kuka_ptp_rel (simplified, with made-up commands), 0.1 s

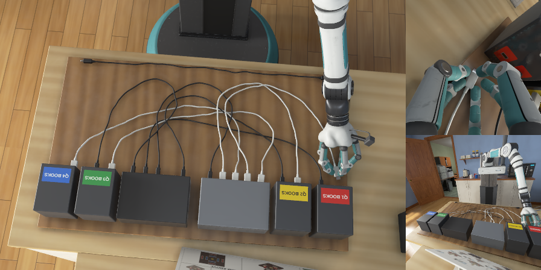R joints -38 79 73 48 -23 79, 693 398 35, 70 17 -69, 2 -97 -22, 27, tips 0 -21 146, 20 -6 145, 12 17 145, -9 19 145, -18 -9 145. Torso joints 852. Base. Camera 1075 31 1412, -31 -2 -95, -7 100 0

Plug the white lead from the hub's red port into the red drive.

PTP_REL {A1 0.00, A2 -0.02, A3 0.05, A4 -0.05, A5 -0.02, A6 0.06}
GRIP(9.1)
SET_thumb({thumb_x 0.0, thumb_y 1.7, thumb_z 0.0})
SET_index({index_x -1.7, index_y 0.5, index_z -0.5})
SET_middle({middle_x -1.1, middle_y -1.5, middle_z -0.5})
SET_ring({ring_x 1.3, ring_y -2.0, ring_z -0.8})
SET_little({little_x 1.6, little_y 1.2, little_z -0.7})
